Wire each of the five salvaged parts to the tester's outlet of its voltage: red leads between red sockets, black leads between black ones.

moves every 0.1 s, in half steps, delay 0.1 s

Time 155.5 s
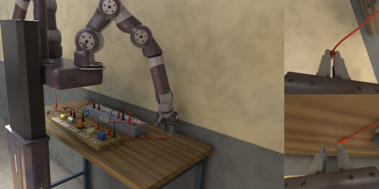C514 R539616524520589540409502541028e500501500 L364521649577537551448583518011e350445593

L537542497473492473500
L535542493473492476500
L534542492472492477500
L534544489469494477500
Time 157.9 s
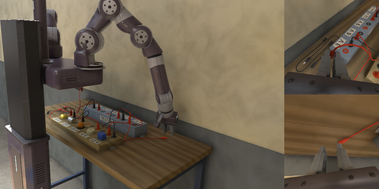C514 R539616524520589540409502541028e500501500 L407592629583555499486519403011e355492634

L497502446475482503500
L499498459480484500500
L500496475487490501500
L500496486493494501500
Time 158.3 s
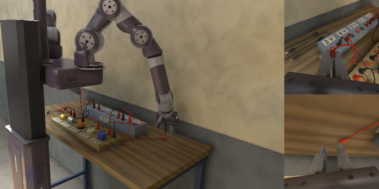C514 R539616524520589540409502541028e500501500 L406593619582557500498503400011e352493632

L500498492
hold
hold
hold
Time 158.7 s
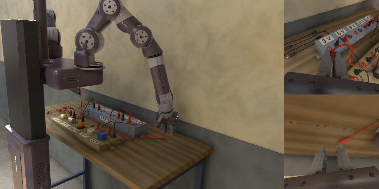C514 R539616524520589540409502541028e500501500 L406593617582557501501500400011e351493632

hold
hold
R497498497
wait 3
R501500499 L531500500499500499500
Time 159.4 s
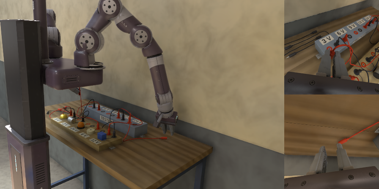C514 R539616524520589540409502541028e500501500 L406593618582557501501500400011e351493632

L564500502
L576504503e596506520
R500500500 L568512503499498501500
L542534500
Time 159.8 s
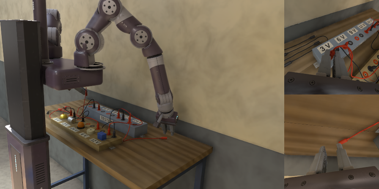C514 R539616524520589540409502541028e500501500 L419594618582557500500499400011e364494635

L518554499
L504556499
L497548500
L497532500
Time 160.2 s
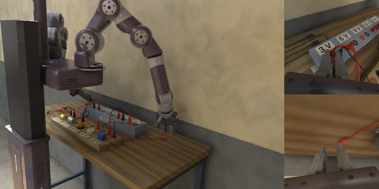C514 R539616524520589540409502541028e499501500 L423605618582557500501499400011e373505638

L499518499
L500508497500500500500
hold
hold
